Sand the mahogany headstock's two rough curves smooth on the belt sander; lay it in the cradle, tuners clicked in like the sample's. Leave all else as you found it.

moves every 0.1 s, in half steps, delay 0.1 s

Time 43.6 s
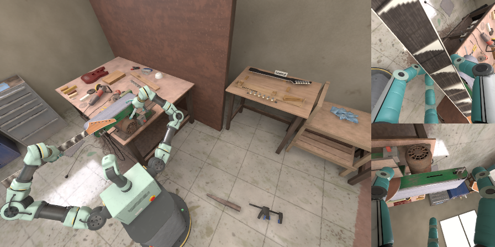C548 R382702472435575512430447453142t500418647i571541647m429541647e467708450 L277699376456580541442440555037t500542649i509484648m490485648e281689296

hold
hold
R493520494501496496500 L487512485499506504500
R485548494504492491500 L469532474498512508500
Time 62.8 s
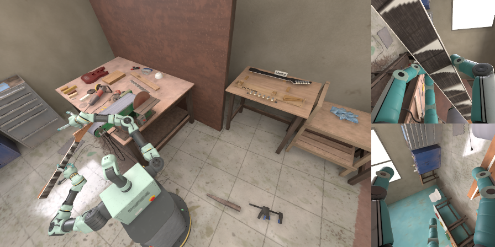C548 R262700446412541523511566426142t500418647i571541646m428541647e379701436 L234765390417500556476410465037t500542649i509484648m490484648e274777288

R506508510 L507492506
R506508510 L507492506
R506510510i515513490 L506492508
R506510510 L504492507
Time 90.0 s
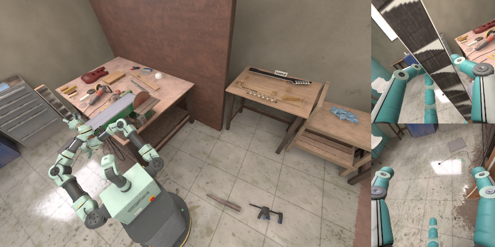C548 R263758422418555516555568549142t500418647i571541647m428541647e375699431 L269688444416500555555499584037t500543649i509484648m490485648e293707350

hold
Ri512512491
hold
hold
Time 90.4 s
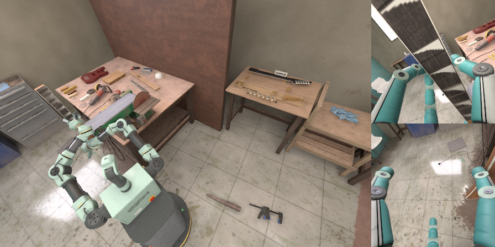C548 R263758422418555516555568549142t500418647i570541647m428541647e375699431 L269688444416500555555499584037t500543649i509484648m490485648e293707350

hold
R510496511i513512491
hold
R510494511
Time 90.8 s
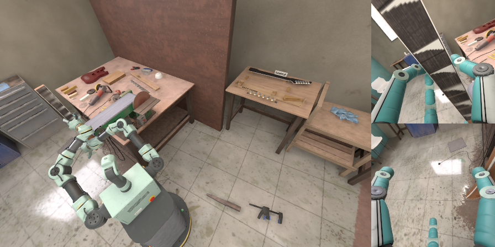C548 R263758422418555516555568549142t500418647i570541647m428541647e375699431 L269688444416500554554499584037t500543649i509484648m490485648e293707350

L506492499
hold
R508494510
hold
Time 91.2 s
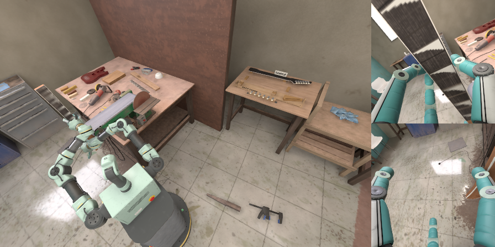C548 R263757422418555515555568549142t500418647i570541647m428541647e376699431 L269688444416500555555499584037t500543649i509485648m490485648e293707350

Ri514512490 L508492502
R510494511
hold
R510494511 L506492499
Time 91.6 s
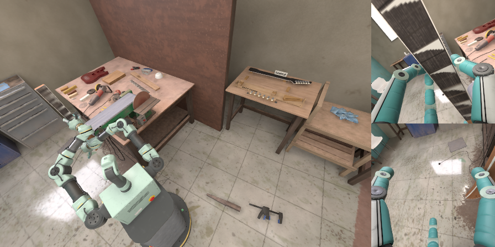C548 R263757422418555515555568549142t500418647i570540647m428541647e376699431 L269688444416500555555499584037t500543649i509485648m490485648e293707350

Ri515513490
hold
Ri516513490
R509494512 L506490499
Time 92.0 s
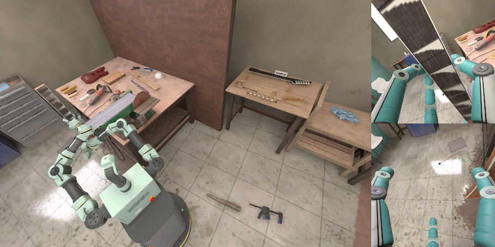C548 R263757422418555515555568549142t500418647i570541647m428541647e376699431 L269688444416500555555499584037t500543649i509485648m490485648e293707350

hold
R509492512
Ri516513489 L506490499
R510492511i517513488
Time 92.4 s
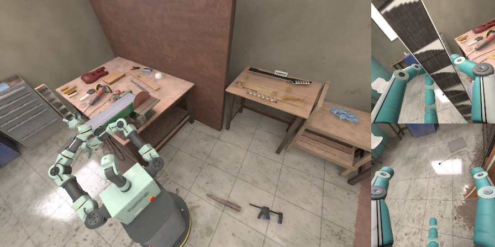C548 R263757422418555515555568549142t500418647i569541648m428541647e376699431 L269688444416500555555499584037t500543649i509485648m490485648e293707350

hold
L506488499
Ri518514487
R509494512i519514487
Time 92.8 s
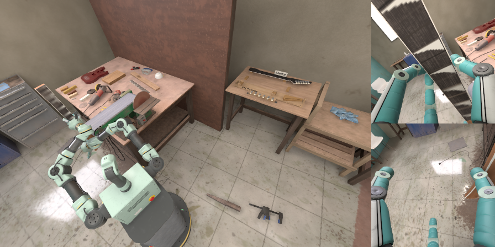C548 R263756422418555515555568549142t500418647i569540648m428541647e376698431 L269687444416500555555499584037t500543649i509485648m490485648e293707350

R509494512
R508494510i520515486 L506490499
R497500493
R486510474i520516486 L507492497
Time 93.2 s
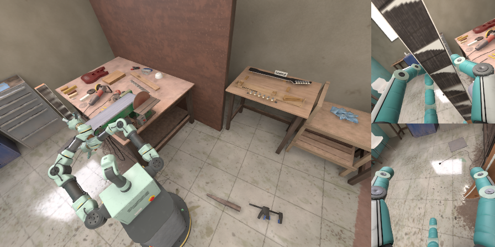C548 R263756422418555515555568549142t500418647i569539647m428541647e376698431 L269687444416500555555499584037t500543649i509485648m490485648e293706350

R478518452e455518465 L500498490
R482522436e454516460 L494508480
R511518429i508509493e473504473 L488516473
R543512430i499502500e497492493 L485524470
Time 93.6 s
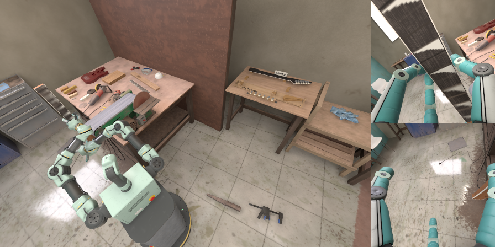C548 R260759415418555517556568548142t500418647i587553636m428541647e371700427 L269687442416500555555499584037t500543649i509485648m490485648e292707349

R567516450494506501500i487491509e516492512 L481532459504504501500
R580526476488512499500i485488511e524502528 L482540444508510502500
R590546501478522497500i488490508e531516542 L481558424513518505500
R599556517470528495500 L479576405517526506500
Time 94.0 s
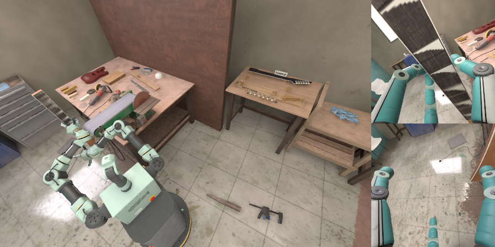C548 R269763408419556518557570543142t500418647i576545644m428541647e372698427 L266693436418498557557497582036t500543649i509485648m490485648e286711343

R605560527464532494500i497497502 L484588394519532507500
R607558533463534493500 L489594389519536505500
R608552538463534493500e559534565 L499598391520540503500
R607548544463534493500e565534565 L506600395520542503500
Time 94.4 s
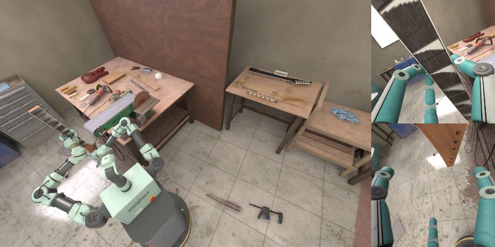C548 R285773412424562520565574519142t500418647i572541647m428541647e379702436 L263707420429489570571492570036t500543649i509485648m490485648e272723322

R606542545463534493500e572532562 L514602398518546500500
R604538547460534495500e580536562 L520602406518546500500
R604534549460534495500 L526598414517548498500
R603530551460534495500 L532594423515546497500
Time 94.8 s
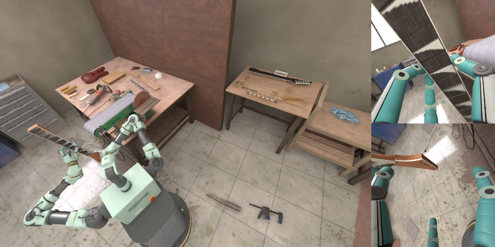C548 R302780419430569520568572490142t500418647i571541647m428541647e390707446 L265723404448481583585485550036t500543649i509485648m490485648e266737295

R603528553462532495500 L531578439511540496500
R603524553462532495500e608536548 L527560457507532497500
R600522554462532495500e612534541 L518534475504520499500
R600520554460532495500e617532534
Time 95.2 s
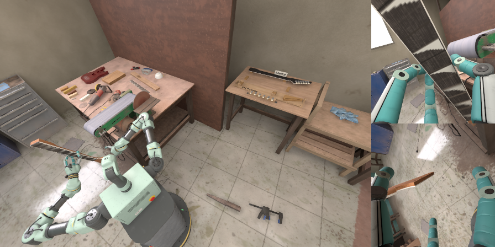C548 R318785428435574517566566463142t500418647i571541647m428541647e407714456 L269736395466476591594481530036t500543649i509485648m490485648e268748275

R598518556460532495500e619534526
R594516553462532497500e619532520
R579512547468526497500
R562508535476520498500
